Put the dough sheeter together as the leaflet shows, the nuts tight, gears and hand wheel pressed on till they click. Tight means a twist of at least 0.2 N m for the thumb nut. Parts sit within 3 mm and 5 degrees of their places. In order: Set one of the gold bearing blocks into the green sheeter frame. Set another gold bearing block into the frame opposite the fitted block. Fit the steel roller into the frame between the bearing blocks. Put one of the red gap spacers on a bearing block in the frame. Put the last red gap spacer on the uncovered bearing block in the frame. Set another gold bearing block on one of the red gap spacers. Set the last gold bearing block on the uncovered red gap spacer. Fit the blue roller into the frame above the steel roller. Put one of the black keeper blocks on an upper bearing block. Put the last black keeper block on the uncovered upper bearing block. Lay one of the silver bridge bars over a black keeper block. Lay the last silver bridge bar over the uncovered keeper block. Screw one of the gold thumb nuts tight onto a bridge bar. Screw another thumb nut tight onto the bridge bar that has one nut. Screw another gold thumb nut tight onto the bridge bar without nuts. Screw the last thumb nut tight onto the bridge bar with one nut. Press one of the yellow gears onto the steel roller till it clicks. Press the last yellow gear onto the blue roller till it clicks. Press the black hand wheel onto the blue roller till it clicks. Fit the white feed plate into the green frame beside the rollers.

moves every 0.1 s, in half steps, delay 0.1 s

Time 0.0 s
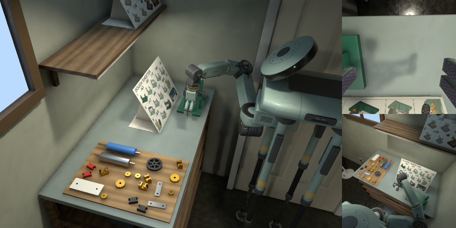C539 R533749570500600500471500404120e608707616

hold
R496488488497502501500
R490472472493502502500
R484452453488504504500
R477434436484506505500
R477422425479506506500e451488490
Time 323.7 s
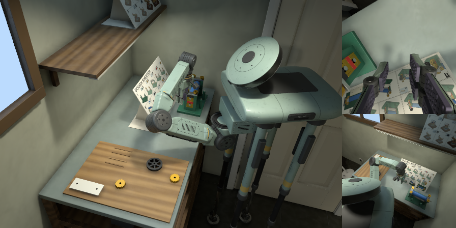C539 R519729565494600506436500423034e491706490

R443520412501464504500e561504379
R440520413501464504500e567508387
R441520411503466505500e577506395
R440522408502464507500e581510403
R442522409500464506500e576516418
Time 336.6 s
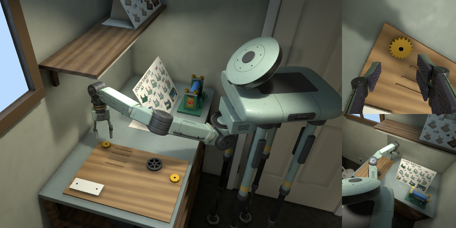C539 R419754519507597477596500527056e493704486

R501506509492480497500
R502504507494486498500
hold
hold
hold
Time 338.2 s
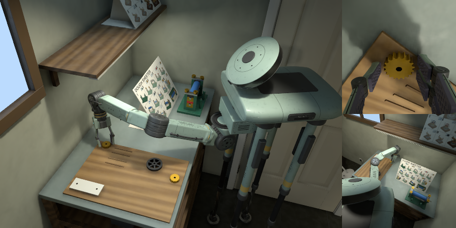C539 R420768520512596473591500540056e489711488

hold
hold
hold
hold
hold
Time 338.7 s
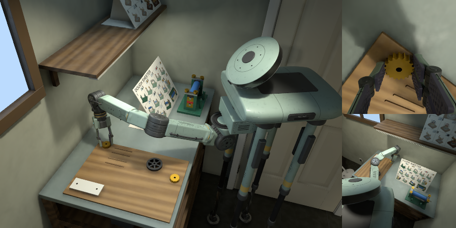C539 R420768520512596473591500540042e489711489

hold
hold
hold
R500490500508498503500
R501480498515494507500
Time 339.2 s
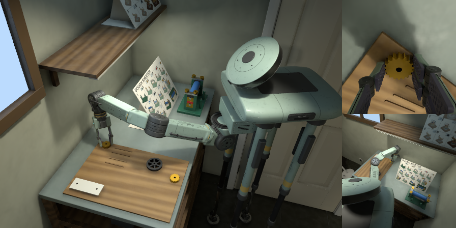C539 R420768520512596473591500540042e489711489

R501478498522492511500
R503482499527490513500
R503486499531488515500e528504429
R503488499533488515500e526528422
R503492499532488517500e526540420
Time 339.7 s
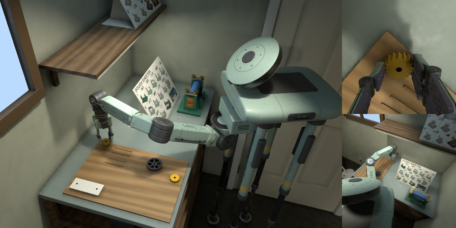C539 R420764520503600494588501547042e495709476

R503492499532488517500e532534424
R503492499532488519500
R503494499532490519500
R503496497531490521500
R503496497531488521500
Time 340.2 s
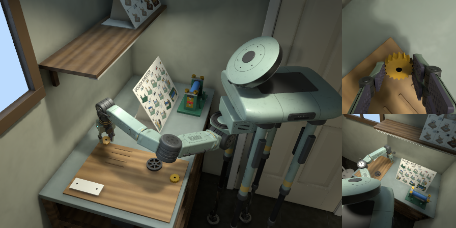C539 R421761520485596521582500557042e504717456

R503498497529488520500
R501500496528488522500
R504500495528488522500
R504502495528490522500
R504502495528490524500
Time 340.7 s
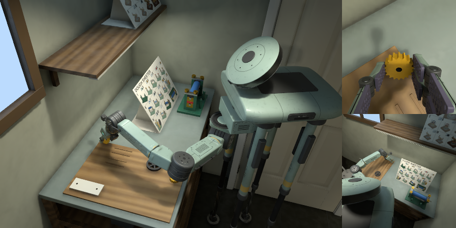C539 R422761519463582543575500566042e517727441

R504504495525488525500
R504506495525488525500
R504506495525488525500
R504506493525488525500
R506506494523490525500
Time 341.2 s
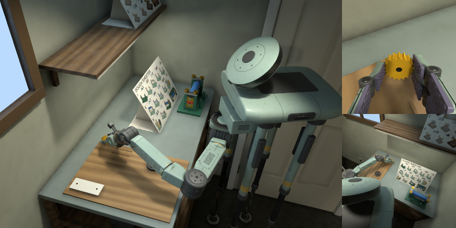C539 R423762518440559554568500574042e530741431

R504506495522490524500
R503506497517492518500
R503514499509496509500
R500518500
R500518500
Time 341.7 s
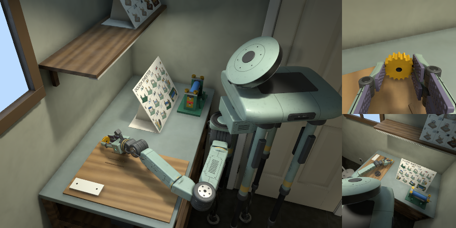C539 R424764517427537557562499579042e540755428

R500514500500500500514
R500508500
hold
hold
R500500500498500499500
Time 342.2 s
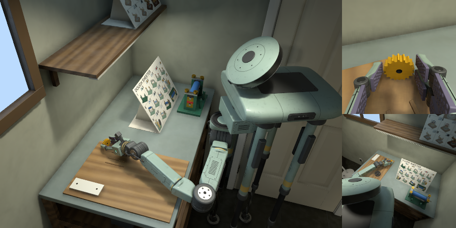C539 R424767517427537558562499579055e540757428

R500498500494500494500
R498498499490500486500
R497496501484500480500
R497496503479500474500
R497496503476500471500
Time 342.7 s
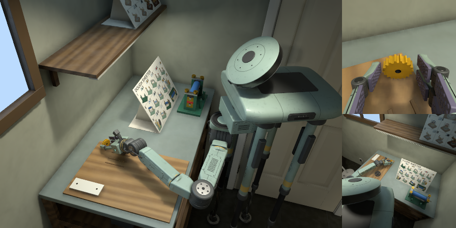C539 R423767516431547555562500579056e537750428

R497496503476500471500
R497496503476500471500
R497496503477500469500
R496496505477500469500
R494498504476500471500
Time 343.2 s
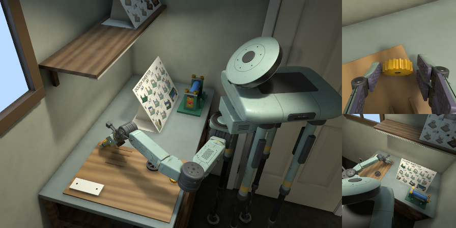C539 R422766517448574542562499579056e524731435

R494498504476500471500
R494500504476500471500
R494500504476500471500
R494500504474500470500
R494500504476500471500
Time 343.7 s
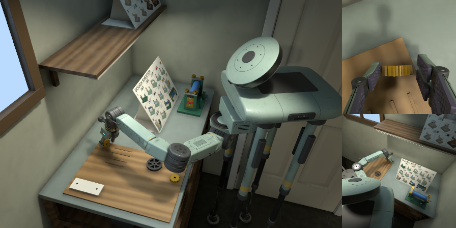C539 R421765518471593524562499579056e510718449

R494500506476500471500
R492502504477500473500
R494502504478500476500
R497502503483498482500
R497500503488500485500
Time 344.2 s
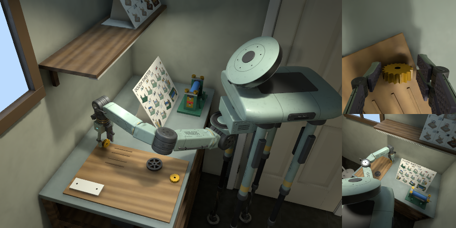C539 R419765520496600504562499579056e497713468

R497500501494500494500
hold
hold
R499500497500498500500
R497500495500494500500
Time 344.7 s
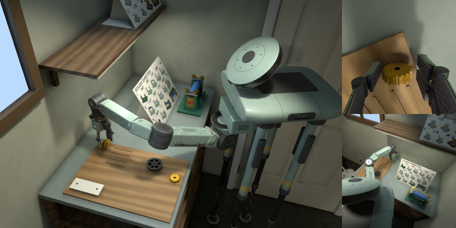C539 R419765520503600498561500579056e494713474

R497500497500496500477
hold
R500500500
hold
hold
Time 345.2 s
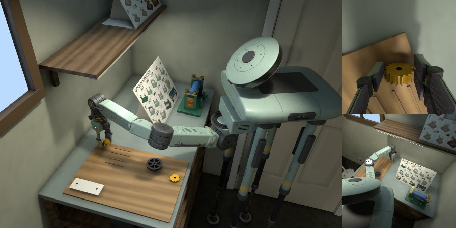C539 R419765519503600498560500580043e494713474

hold
hold
hold
hold
hold
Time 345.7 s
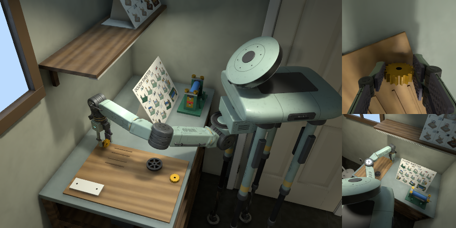C539 R419765519503600498560500580042e494713474

R506480502
R518460504
R546448509500502500500
R573448516500506500500
R592454520501512498500e535482457
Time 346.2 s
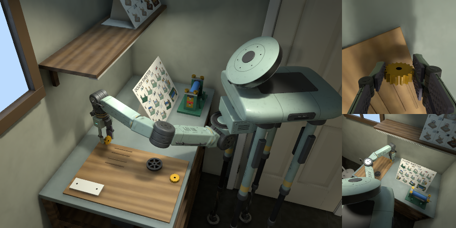C539 R423759520503600498560500580042e496709472

R604462522501516498500e534492454
R606472523501516498500
R610476524501516498500
R610480524501518498500e522508465
R609482526499518497500e516516470
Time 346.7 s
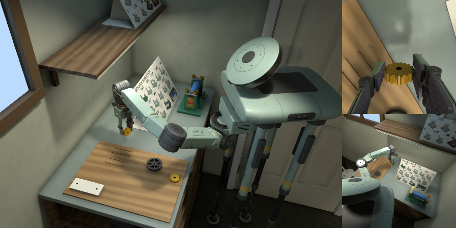C539 R450749527501600498570501572042e507704461

R608484530499516496500e517502480
R609484534501516496500e518488489
R608486542501518498500e514484496
R604490549501520498500e504484508
R601494557501520498500e491488520
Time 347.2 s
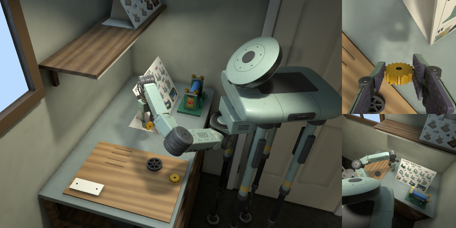C539 R478745535501600497580501560042e512703456

R599496562501520498500e467508531
R597498564500520500500e461504542
R594500567502522501500e452506556
R596500568502522501500e451504566
R596500568502522501500e456494576
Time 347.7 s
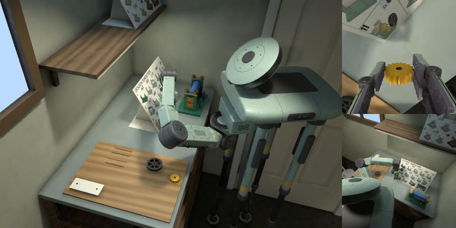C539 R504744551499600497590502544042e505702465

R596500568502520501500e455496590
R595498569502520501500e450504608
R593500569502522501500e454506620
R593500569503522503500e463506631
R592500571503522503500e480496630
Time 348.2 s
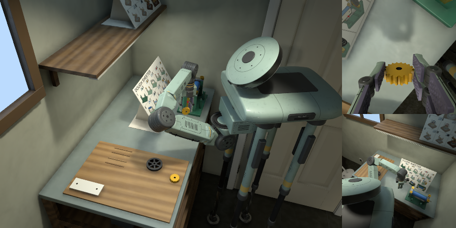C539 R528744569497600498597504526042e493701490

R590502572503522503500e493496637
R586504571503520503500e500506641
R586504577505520504500e512508643
R579504585505520504500e525510641
R572504589505518504500e534514632
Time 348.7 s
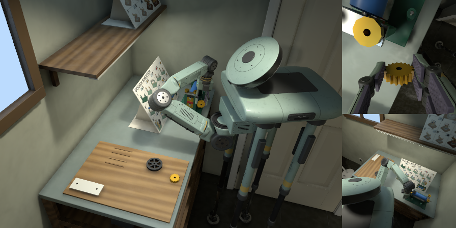C539 R551744589492600501599508507042e492701527

R563506595505518504500e543506613
R555506600507518504500e551496595
R547504606507518504500
R540504608507518504500
R532506614509520505500
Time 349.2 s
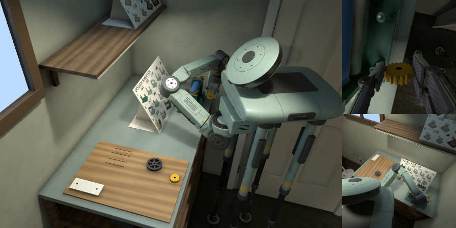C539 R567746614488599506599512491042e503701557

R523508615511518506500
R508510614509516505500
R494510612509516505500
R475512599509514505500
R460514584507510504500
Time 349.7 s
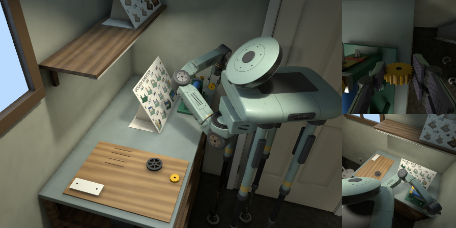C539 R572748644485598513596518476042e517704574

R439520564506506502500
R426526551504504501500
R432522532
R447516520e481520494
R472508510
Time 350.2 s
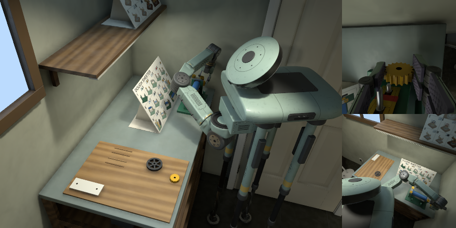C539 R557753659484597517594520472042e516709576

hold
hold
hold
R496506488489498503500
R490512478479496506500
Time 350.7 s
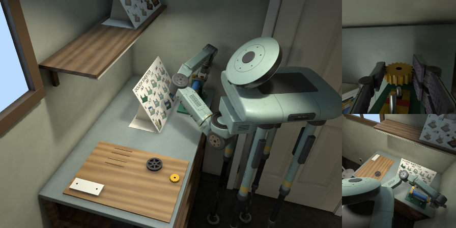C539 R553754660484597517594521472042e515710576

R490512478479496506500
R490510480484496503500
R492506485491498501500
R496502488
R496500486
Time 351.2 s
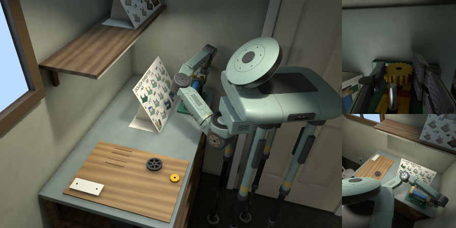C539 R551757655481598503594519472042e516711577

R494500485
R496500488
R499498496
hold
hold
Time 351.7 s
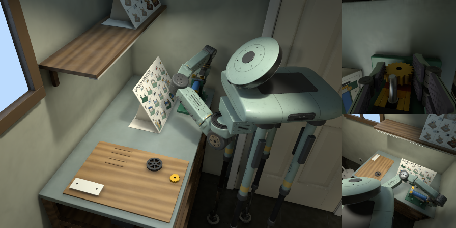C539 R551757653481598503594520471042e514710575

R500498500500500500511
R501498503
R503498509
R507502517500498500500
R509502518503488497500
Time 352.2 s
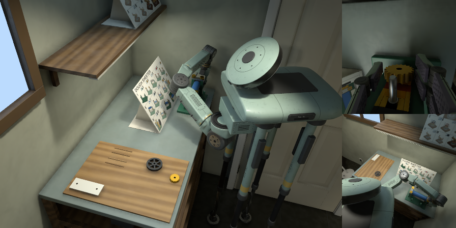C539 R551756654481598503594519472054e515710576

R511502512505478491500
R511500506506474489500
R509500505505476491467
R501500504504480495500
R494500504503482499500
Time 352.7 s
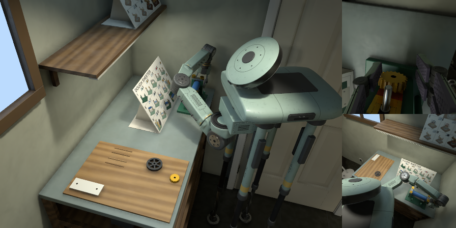C539 R553757657486599504598514489053e516711578

R491500503503482499500
R492498504503482499500
R491498501502482501500
R491498501502484501500
R492500493497490501500
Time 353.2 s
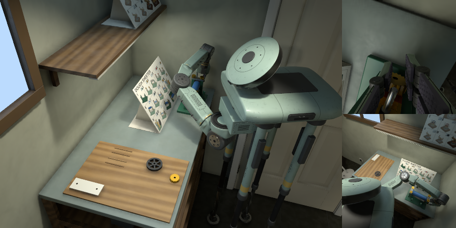C539 R551756657487599503599513506020e516711577

R493500483493496502500
R492502479492498504500
R492502480493498502500
R495502484
hold
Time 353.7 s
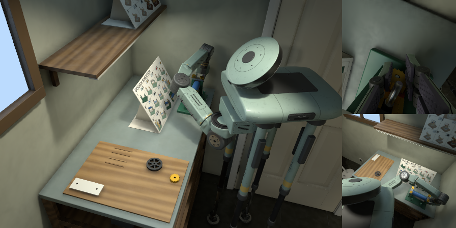C539 R550756655485599500598515511020e516710577

R494502485
hold
R494502487
R494502492
R497502497
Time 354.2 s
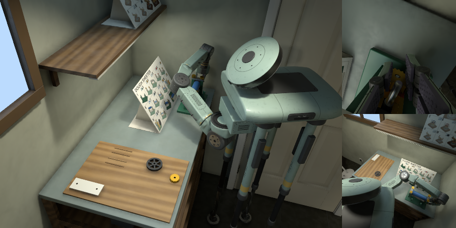C539 R550756655486599500598514511021e516710576

R499502502497500501500
R500500506503502499503
R500500506504502499500
R502496507504502499500
R503476505
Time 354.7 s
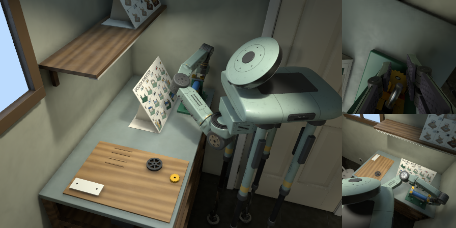C539 R550756656486599501598514511024e516711577

R500452500
R500424500
R501406498
R501404492500498500500
R497412482500496500500
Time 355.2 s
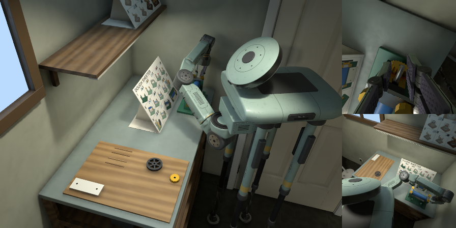C539 R550739656486599502599514511024e520704577

R496436463498490499500
R492454442498482499500
R487476420496476499500
R481488399495472496500
R479498392495470496500e436490426
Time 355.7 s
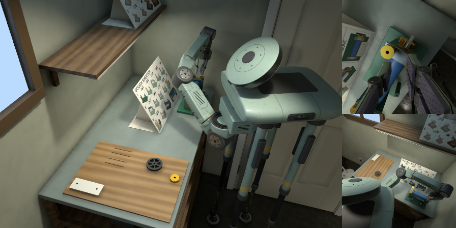C539 R548725641487599499596513525024e518696568

R477502391495472496500
R477504391495472496500
R476504389493472496500
R477502391493474496500
R477504391496472494534
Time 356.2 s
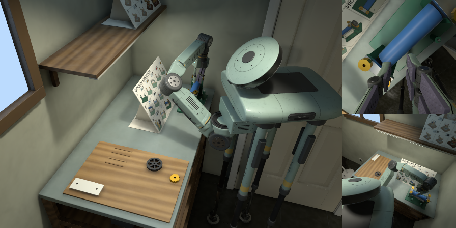C539 R543726612491599493587511548024e503693546

R476506393496470494500
R475508393496470494500e469512403
R475510393494470494500e472518400
R475514393494468494500e476520393
R473520396496466494500e482526391
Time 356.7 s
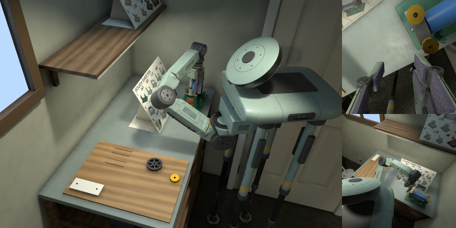C539 R537727583498599489572508569051e495694519

R475528399496464494500
R473532396496462492500
R471534396496462492500
R473532398498464493500e511554377
R473530396498462493500e523560375
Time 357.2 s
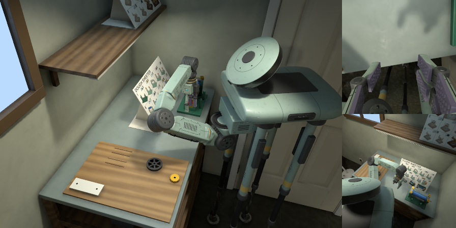C539 R530735556508599489545507589058e493703487

R475526397498464493500e550544369
R478524396498464493500e590518355
R476520393500464494500e616512355
R478518396500464494500e629510372
R477518398500466494500e646502390
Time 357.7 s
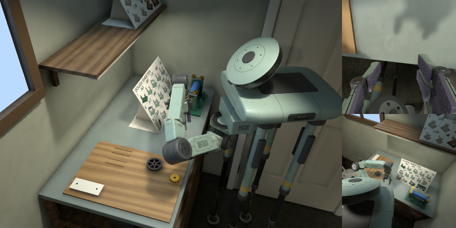C539 R524741528517598494514504599058e511713451

R478518396500466494500e658496411
R476518393502466494500e661492435
R476518395501466496500e652490456
R476520395501466496500e637490474
R476522395501466496500e613500485
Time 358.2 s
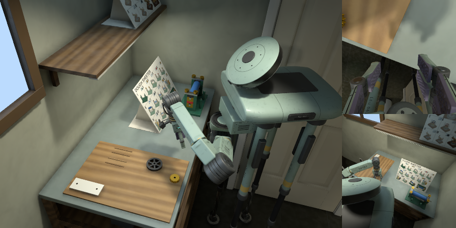C539 R518747500523597502482502598058e552713430

R475524397501466496500e592500495
R475526399503468497500e578500501
R474526401503468499500e559510499
R477522410501470498500e544502502
R482518429501476498500e535484509
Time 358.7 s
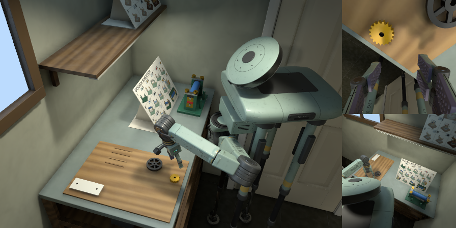C539 R513753473525596513453500588058e576714428

R487512451500484500500e520484509
R492506474
hold
hold
R499500502500500500500
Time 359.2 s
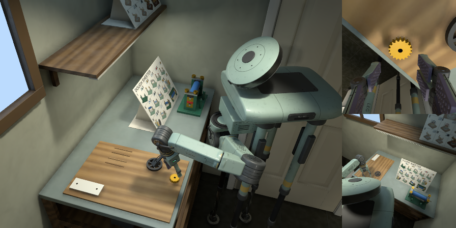C539 R511755464524596516444500583058e581713429

R498504499
R497516501
R497532501
R497546501
R497550501
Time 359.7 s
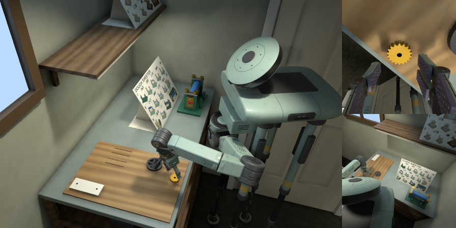C539 R510760464524596516444500583058e581714428

R499542502
R500528500
R500516500
hold
hold
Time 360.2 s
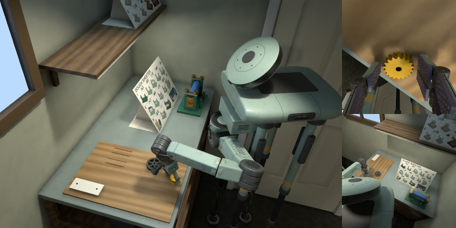C539 R510768465524596517444500583058e581718427

R500500500500500500475
hold
hold
hold
hold
hold
